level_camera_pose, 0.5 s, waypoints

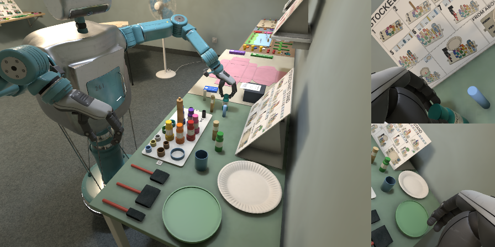R -211 345 398, 0 100 0, 100 0 -7, 41, tips 15 19 124, 21 75 126, 4 75 125. L 214 564 986, 0 100 0, -97 0 25, 24, tips 15 -27 125, 21 -67 125, 4 -66 126. Base. Camera 1419, -1 61 79, 100 1 0
R447586349500600500600500493041t500500500i500500500m500500500 L553641496500600500403500525024t500500500i500500500m500500500 B500500500

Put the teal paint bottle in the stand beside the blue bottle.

Rm499500500 L553642496500600500403500523006t501487497i500507498m501504499 B501500500
